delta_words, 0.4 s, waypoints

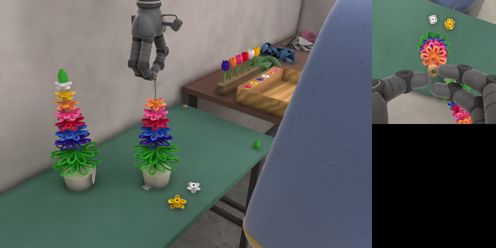R -84 320 832, 1 100 0, -42 0 -91, 5, tips 0 -17 159, 15 15 161, -15 5 159. Camera 674, 1 49 87, 100 -3 0

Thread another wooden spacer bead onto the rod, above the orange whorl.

R down 10 tipaway 0 close 5t500503499i500496499m500500500
